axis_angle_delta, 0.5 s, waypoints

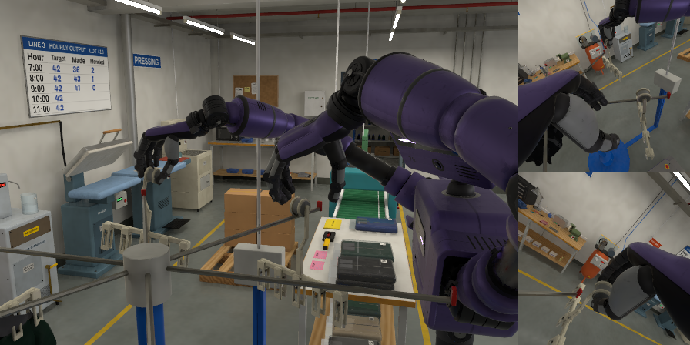R 1054 -87 1565, 34 1 -94, 94 -4 34, 40, tips 26 47 217, 37 115 220, 7 111 219, -22 106 213, -48 110 191. L 431 230 1619, -3 -31 -95, -99 15 -2, 90, tips 26 -24 218, 37 -140 220, 7 -140 220, -22 -141 213, -48 -144 191. Camera 283 1303 1886, 25 -95 -20, -97 -26 0

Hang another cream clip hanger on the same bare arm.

right position: -12.3 5.0 -0.5; rotation: 0.01 0.56 -0.83 8.2; gripper: 2.5; thumb: 0.2 1.6 -0.4; index: -0.1 -1.5 -0.4; middle: 0.1 -0.4 -0.1; ring: 0.0 0.0 0.0; little: 0.0 0.0 0.0
left position: -4.5 14.2 1.4; rotation: 0.18 0.08 0.98 12.2; gripper: 9.1; thumb: 0.0 0.0 0.0; index: 0.0 0.0 0.0; middle: 0.0 0.0 0.0; ring: 0.0 0.0 0.0; little: 0.0 0.0 0.0
